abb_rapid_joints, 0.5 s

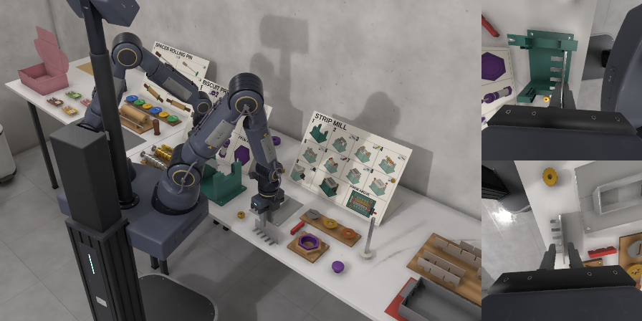R joints 63 16 7 133 -41 19 -88, 198 -425 69, 0 0 -100, 93 -36 0, 24. L joints -70 47 -24 106 7 46 123, 303 -99 170, 0 -1 -100, -98 21 0, 3. Torso joints 560. Base. Camera -879 -945 1148, 71 41 -57, 50 -87 0
T_ROB_R: MoveAbsJ [63.5,15.9,6.7,132.7,-41.2,18.9,-88.4], vmax, fine, tool0;
T_ROB_R: g_MoveTo 23.9;
T_ROB_L: MoveAbsJ [-70.1,46.6,-24.3,105.7,7.2,46.4,122.6], vmax, fine, tool0;
T_ROB_L: g_MoveTo 2.9;
Set_torso [560.4];
Set_base [0.0,0.0,0.0];

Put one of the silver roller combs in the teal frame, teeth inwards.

T_ROB_R: MoveAbsJ [62.3,16.7,5.3,132.7,-43.2,18.0,-86.4], vmax, fine, tool0;
T_ROB_L: MoveAbsJ [-69.7,47.2,-24.1,106.0,7.3,45.4,122.3], vmax, fine, tool0;
T_ROB_L: g_MoveTo 0.2;
